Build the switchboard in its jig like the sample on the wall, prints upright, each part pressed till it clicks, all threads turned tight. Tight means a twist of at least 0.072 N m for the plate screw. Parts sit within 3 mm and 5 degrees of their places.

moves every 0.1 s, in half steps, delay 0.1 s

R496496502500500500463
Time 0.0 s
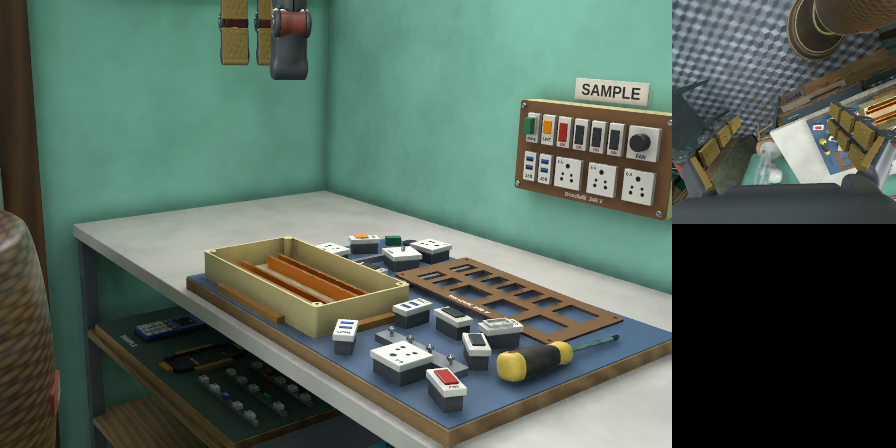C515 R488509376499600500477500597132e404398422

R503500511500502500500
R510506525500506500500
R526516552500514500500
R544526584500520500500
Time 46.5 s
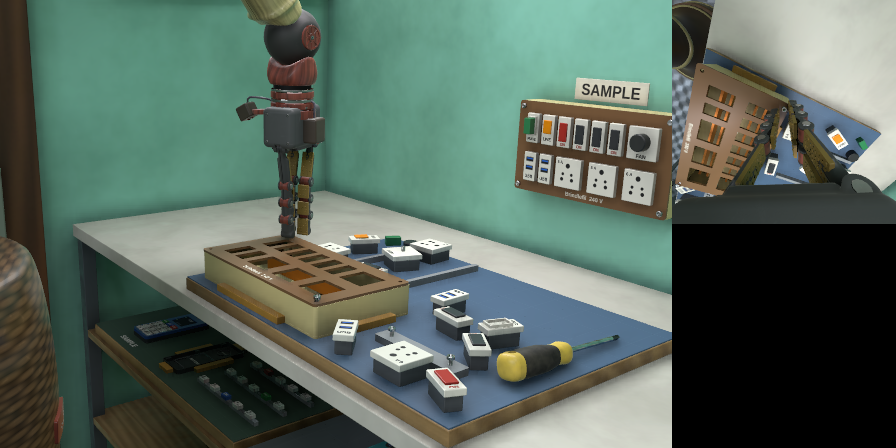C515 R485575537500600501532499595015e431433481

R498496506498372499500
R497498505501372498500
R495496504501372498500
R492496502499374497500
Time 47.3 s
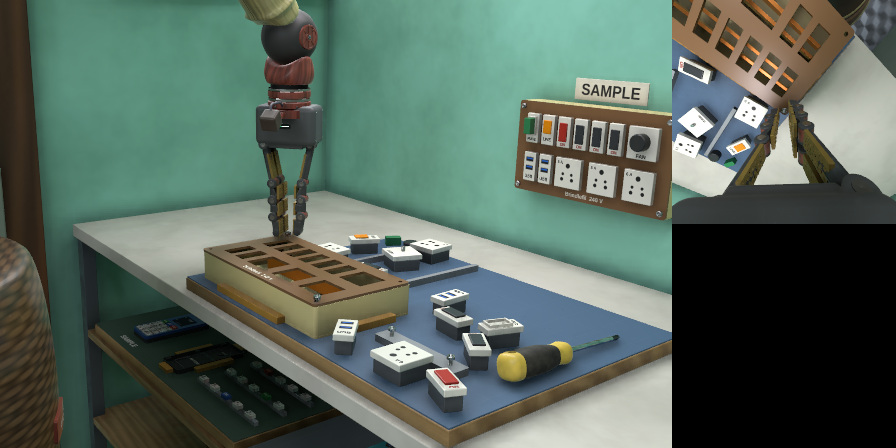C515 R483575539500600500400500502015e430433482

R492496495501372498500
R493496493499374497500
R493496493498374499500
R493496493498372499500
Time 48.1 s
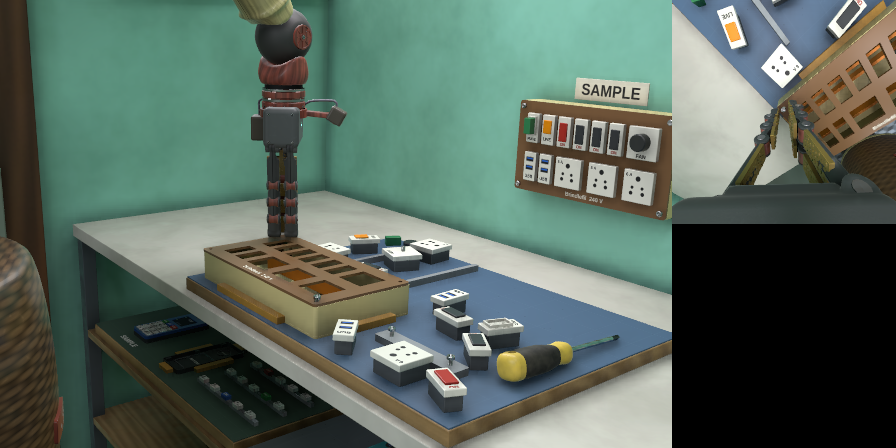C515 R482575537500600501518501402015e429432481

R500498493498422499500
R499498494500468500500
hold
hold
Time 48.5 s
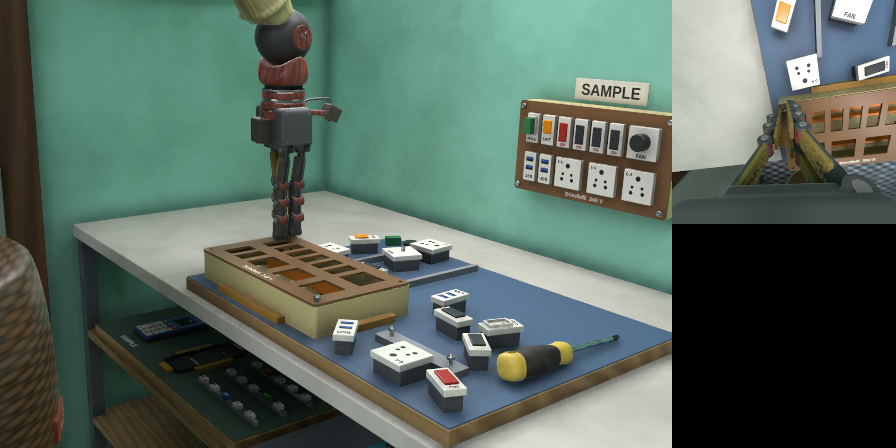C515 R482575536500600501551500414008e429432481

hold
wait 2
R498498499500550500500
R497498501499598502500
R498498503499626502500
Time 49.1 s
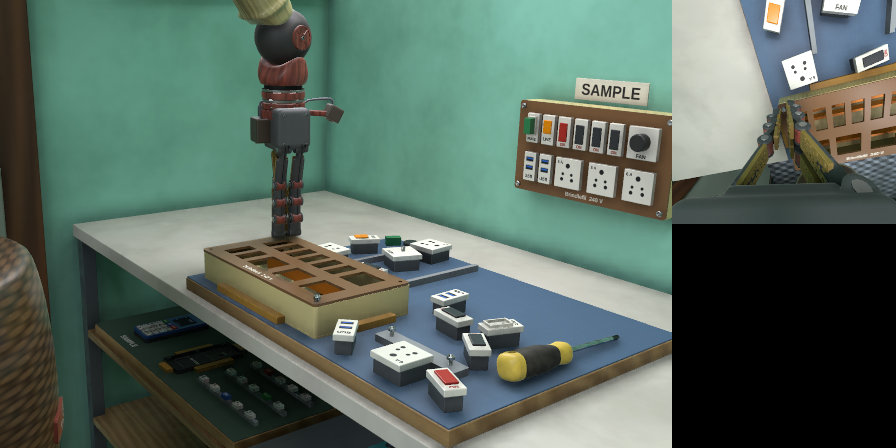C515 R481575537500600501523501403008e429432481

R500498504501628503500
R501498503502630501500
R503498502500630500500
R504498500499628502500
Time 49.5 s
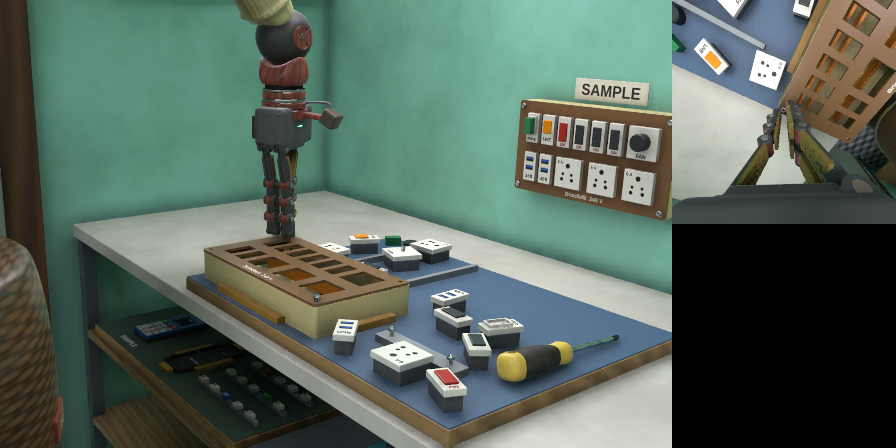C515 R482575538500600501448501415008e429432482

R504498500501628503500
R506498499502630501500
R507498497500630500500
R506498494500628500500
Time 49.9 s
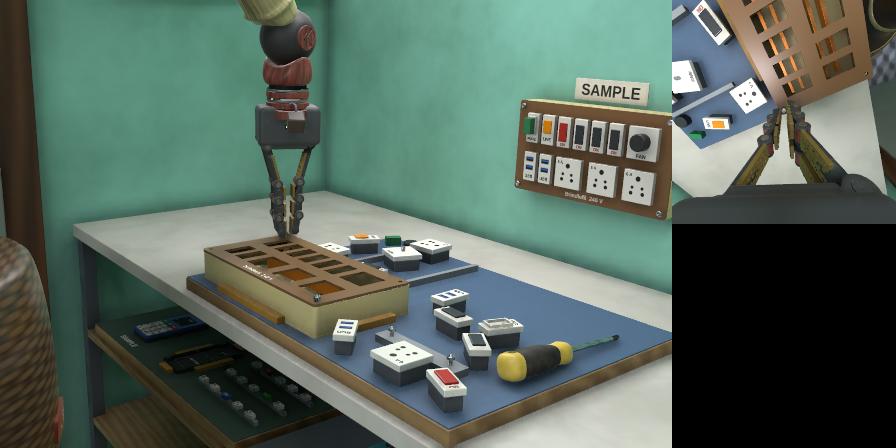C515 R483575539500600501401500487008e430433482

R506498494500628500500
R505498492500628500500
R505498492501628503500
R504498490502628501500
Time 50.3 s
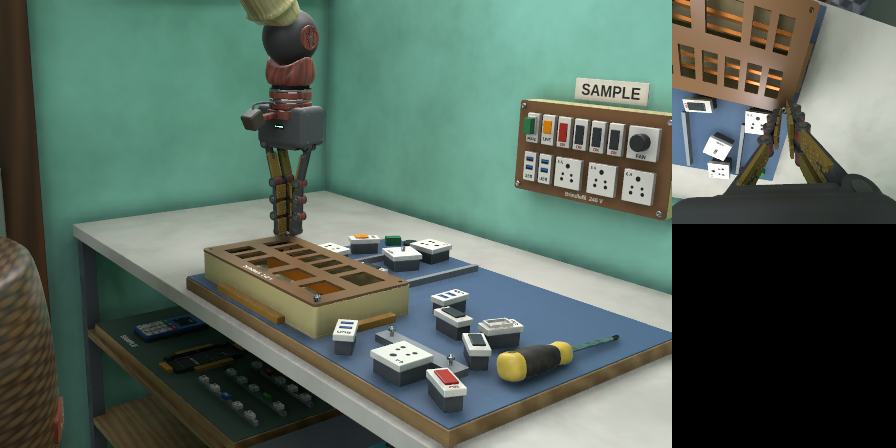C515 R484575538500600501435500576008e431433482

R502498489500628500500
R500498488500628500500
R500498488499628502500
R497498489501628503500
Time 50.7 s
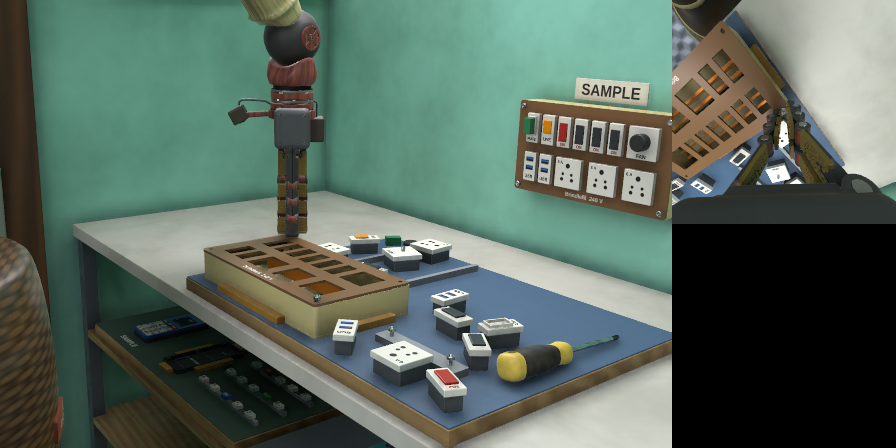C515 R485575537500600501506499600008e431433481

R496498488500628500500
R495498490500628500500
R494498491499628502500
R493498493499628502500
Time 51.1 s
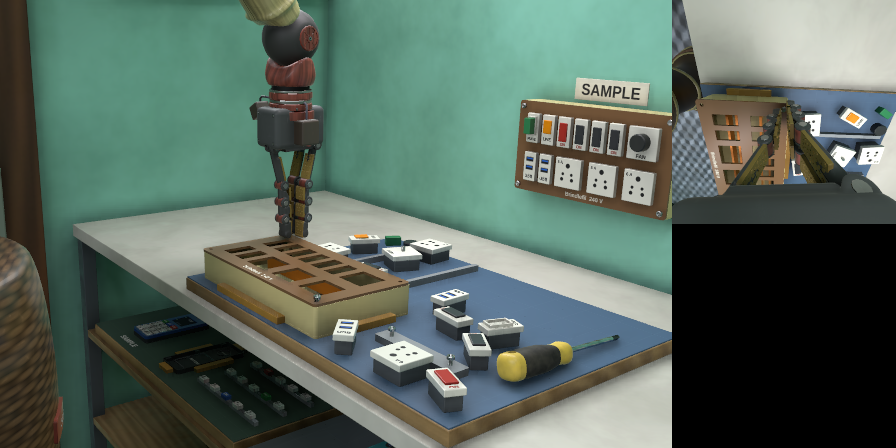C515 R484575536500600501587500549008e431433481

R492498495500628500507
R490498496500628500500
R492500497500622500500
R495498497499580502500
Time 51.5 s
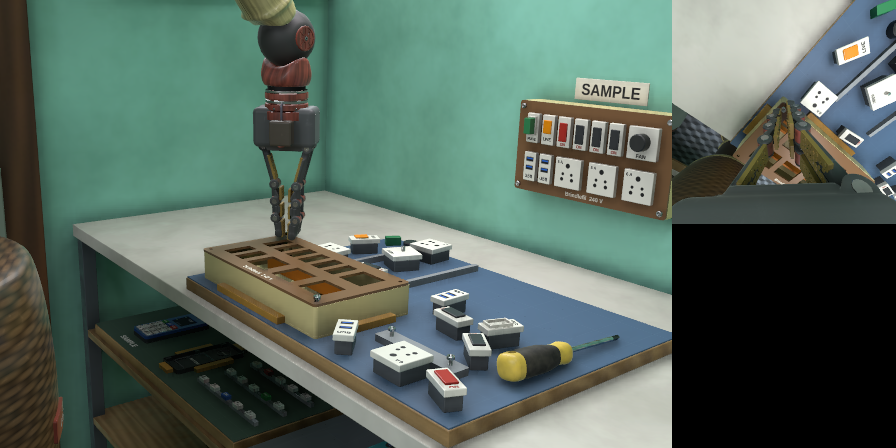C515 R483575536500600500593500464008e430432481

hold
R498500496500506500500
hold
hold
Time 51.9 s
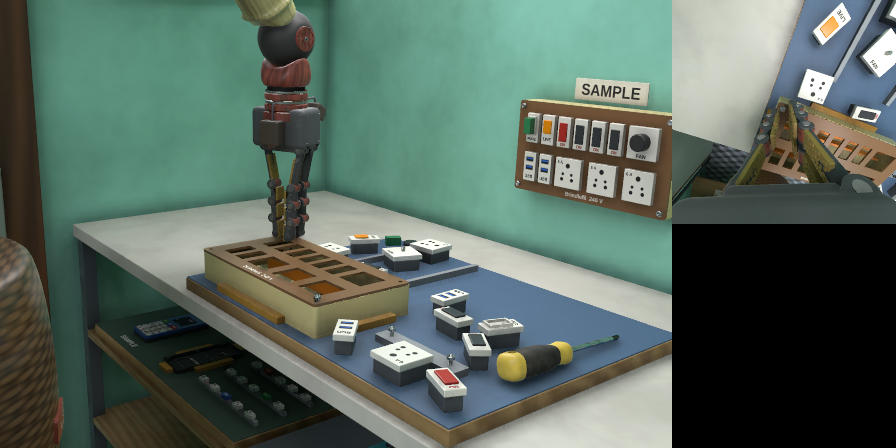C515 R483575535500600500587500451015e430432481

hold
hold
R502496497500450500500
R505494496500402500500
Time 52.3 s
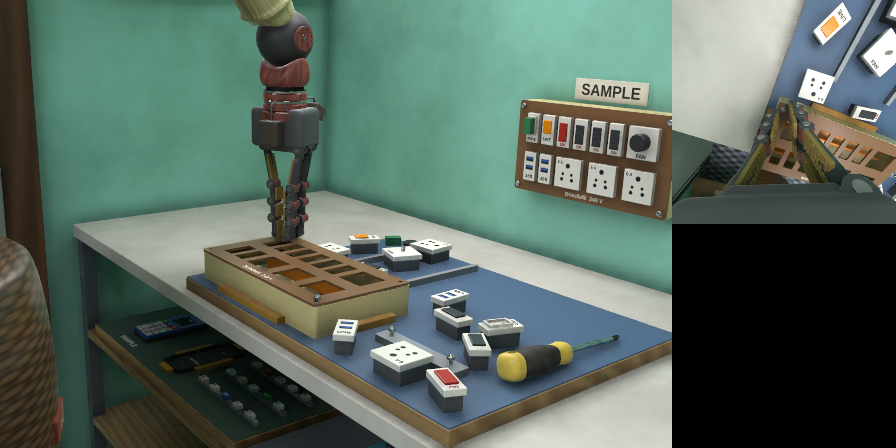C515 R482575535500600500588500453015e430432481

R507494497500374500500
R506496499501372498500
R504496500501372498500
R504496500499374497500
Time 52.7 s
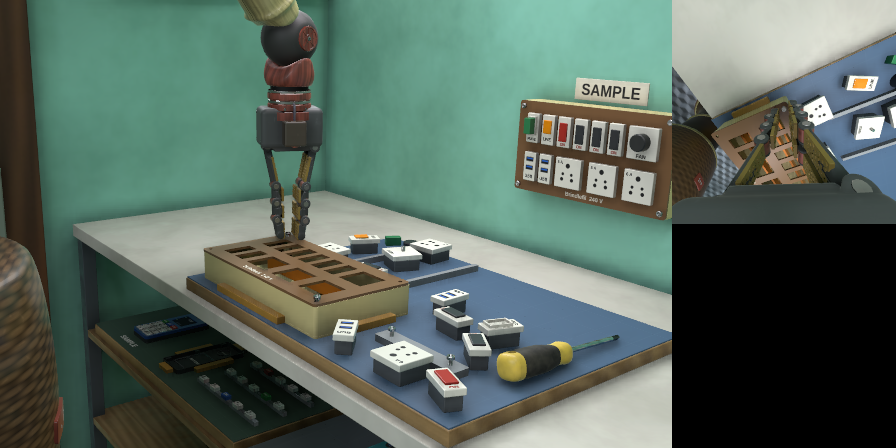C515 R484575535500600500593500536015e430432481

R505494503498374499500
R504496505498372499500
R501496506500372500500
R498496506501372498500
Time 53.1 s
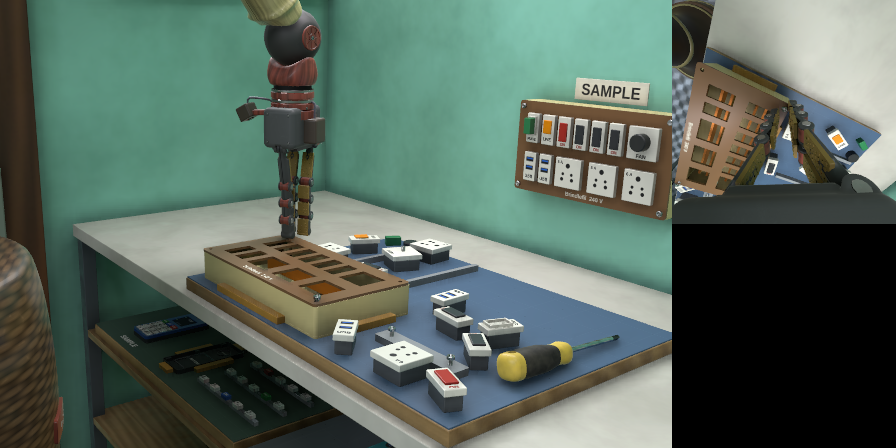C515 R485575536500600500531500595015e431433481

R497496505501374498500
R497496505499374497500
R495496504498372499500
R495496504498372499500
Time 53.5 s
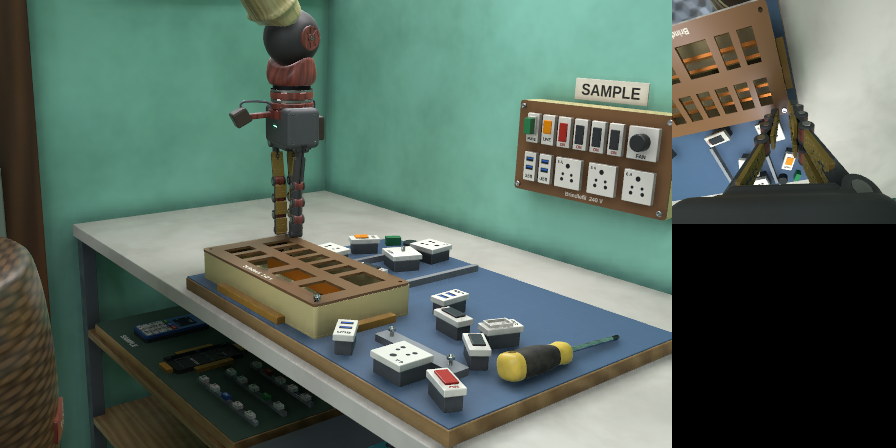C515 R484575538500600500437500578015e431433482

R493498500500372500500
R491498499501374498500
R491496499501374498500
R492494497499372497500
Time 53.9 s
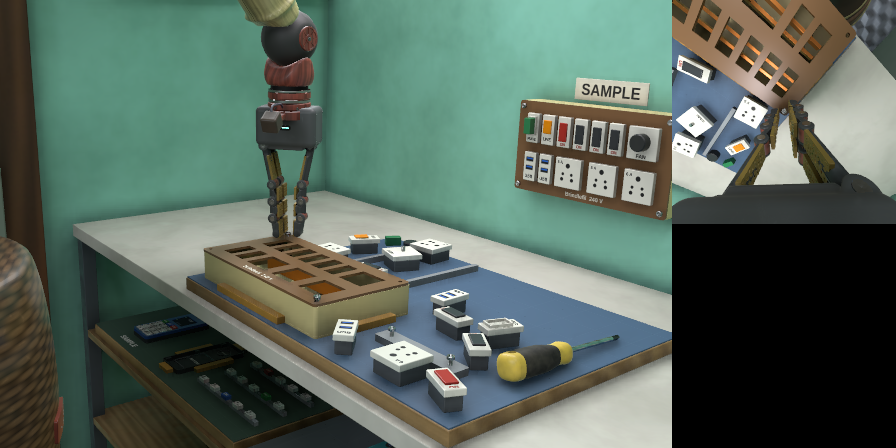C515 R483575539500600501400500501015e430433482

R492496495498372499500
R492498495498372499500
R493498493500374500500
R494496491501374498500
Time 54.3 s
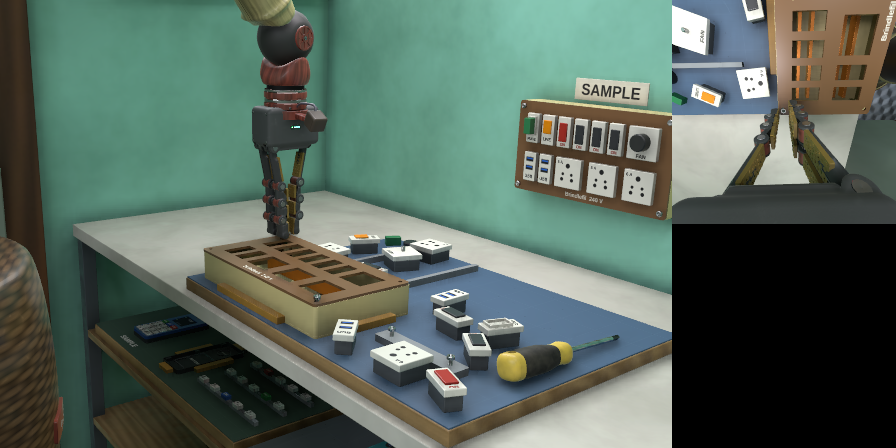C515 R482575538500600500429500430015e430433482

R495496490501372498500
R496496491499372497493
R499498490498372499500
R501498491498382499500
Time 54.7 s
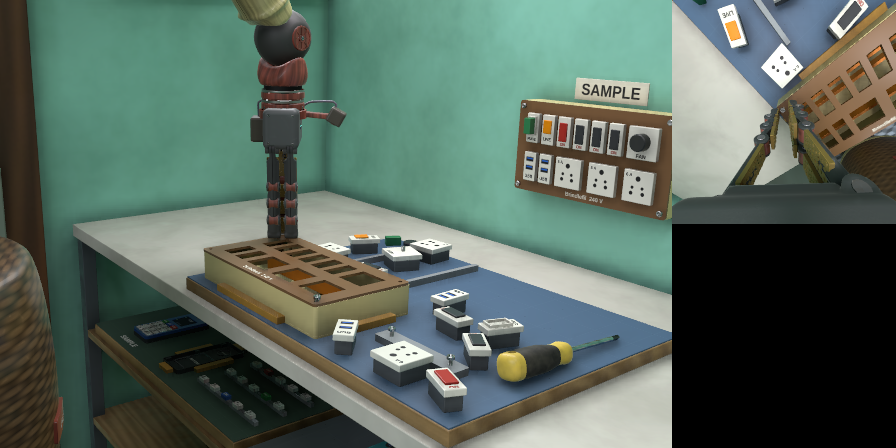C515 R481575537500600500520500402014e429432481

R500498493500422500500
hold
R499496494500494500497
hold
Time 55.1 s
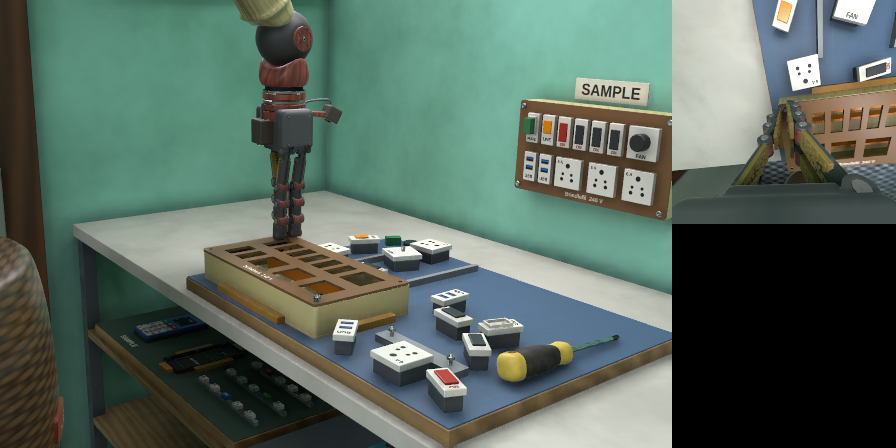C515 R482576536500600501553501415008e429432481

hold
hold
hold
R498496499500550500500
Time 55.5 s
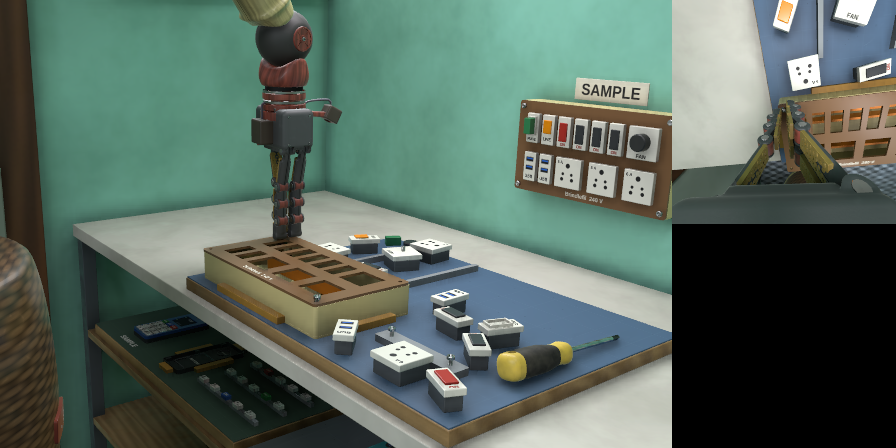C515 R482576536500600501553501415007e429432481

R497496501500600500500
R498496503500628500500
R500496504501630503500
R501496503501630503500
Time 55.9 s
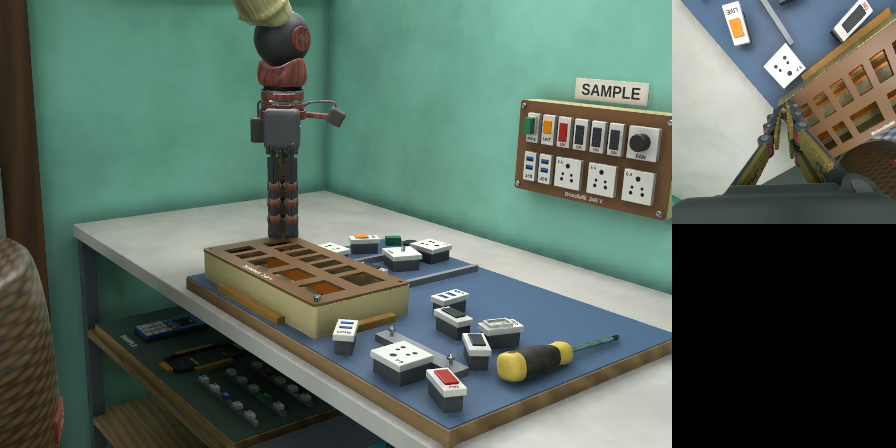C515 R481576537500600500491500400007e429432481

R503496502502630501500
R504496500500630500500
R504496500500630500500
R506496499501630503500
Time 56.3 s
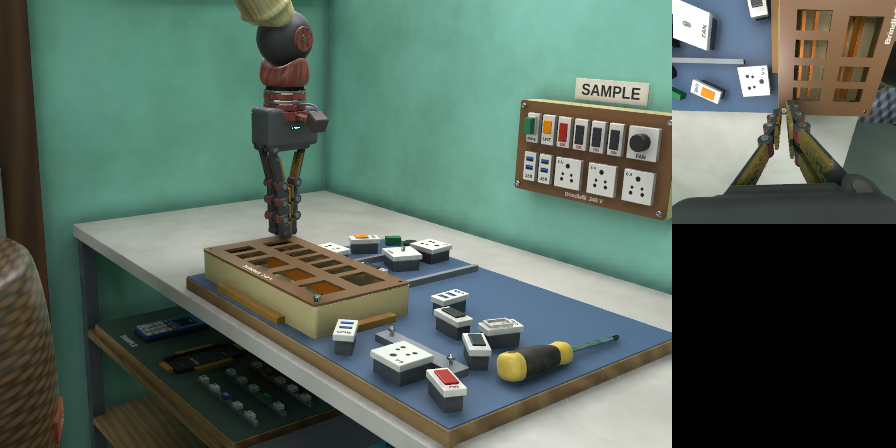C515 R482576539500600500417500444007e430433482

R507496497502630501500
R506496494500630500500
R507496493500630500500
R505496492501630503500
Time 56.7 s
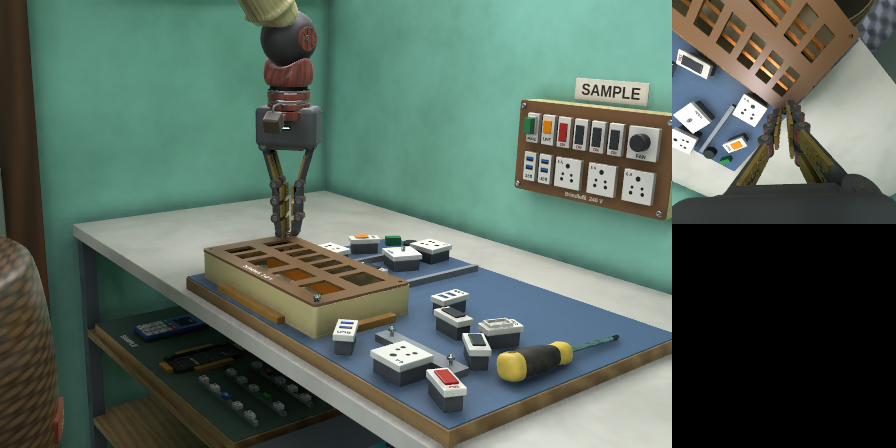C515 R484576539500600500408500540007e430433482

R504496490501630503500
R505496489499630502500
R503496488500630500500
R500496488500630500500
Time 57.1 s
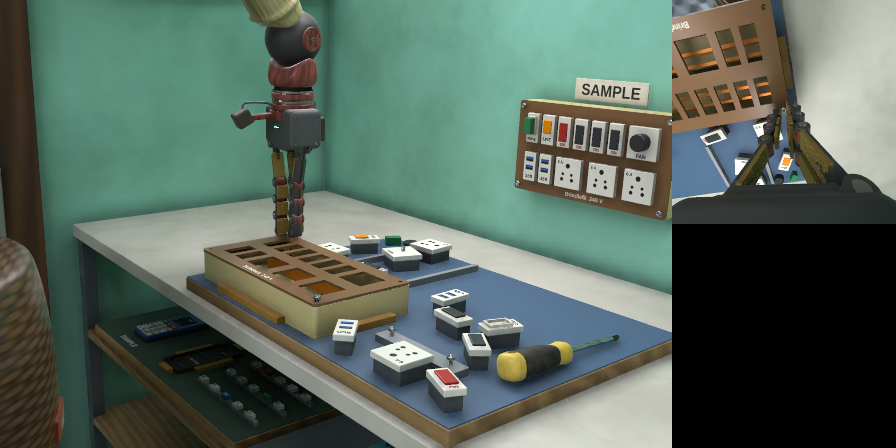C515 R485576538500600501462499593007e431434482

R499496487499630502500
R496496488499630502500
R496496488499630502500
R495496490500630500500
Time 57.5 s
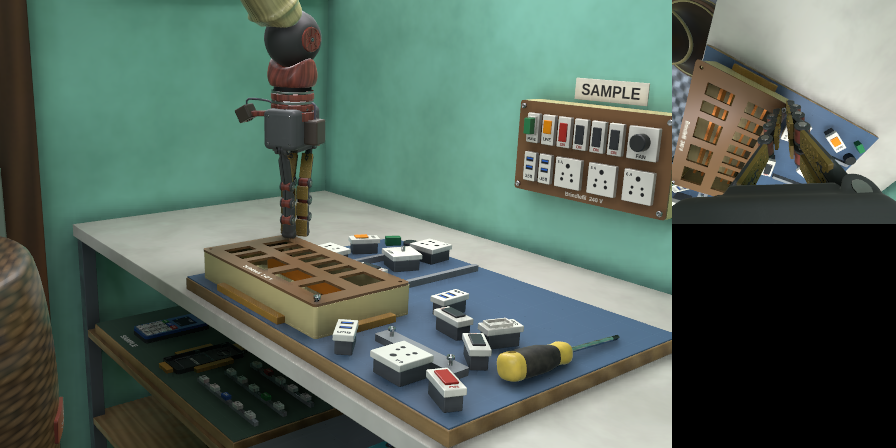C515 R485576536500600501549500587007e431433481

R492496490500630500500
R491496492499630502500
R492496495501630503508
R490496496501630503500
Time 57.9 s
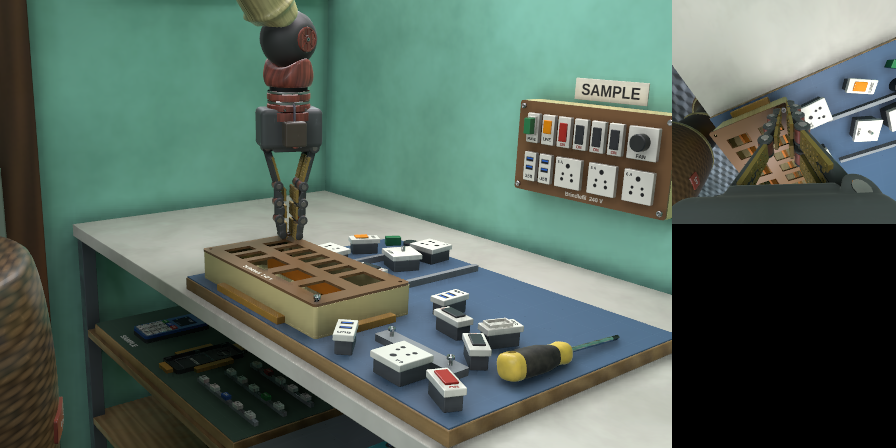C515 R483576536500600500600500506007e430433480

R492494497500620500500
R495496497500580500500
R496496500500534500500
hold
